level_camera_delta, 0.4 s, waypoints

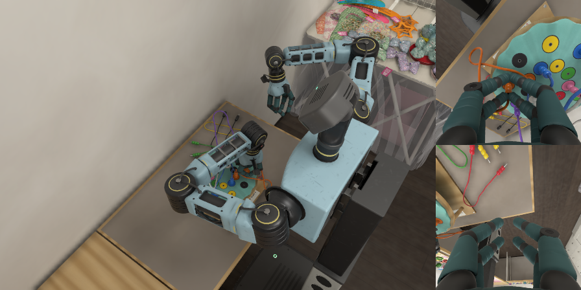R 253 1134 1055, 22 94 -27, 78 0 63, 14, tips 18 -15 131, 19 15 131, -19 15 131, -19 -15 131. L 116 1204 820, -1 100 5, -98 0 -18, 0, tips 18 8 129, 19 -4 128, -19 -8 129, -19 7 129. Base. Camera 1360, 0 79 61, 100 0 0

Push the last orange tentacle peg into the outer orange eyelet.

R500500500500500500501t500500500i500500499m500500499r500500499 L500494499500500500513t500507502i500489503m500492502r500508502 B500500500
